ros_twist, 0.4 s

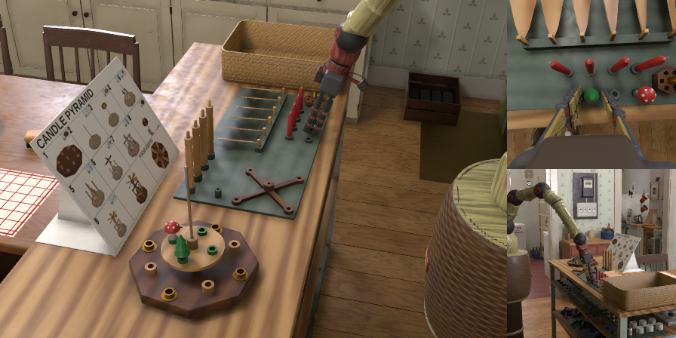R 518 -446 39, 27 -1 -96, -3 -100 0, 43. Base. Camera 365 1044 907, 18 -80 -57, -97 -23 2

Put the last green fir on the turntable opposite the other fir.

twist: {linear: {x: 0.001, y: 0.001, z: -0.001}, angular: {x: 0.00, y: 0.00, z: 0.00}}
gripper: {position: 0.003}
cmd_vel: {linear: {x: 0.000, y: 0.000}, angular: {z: 0.000}}
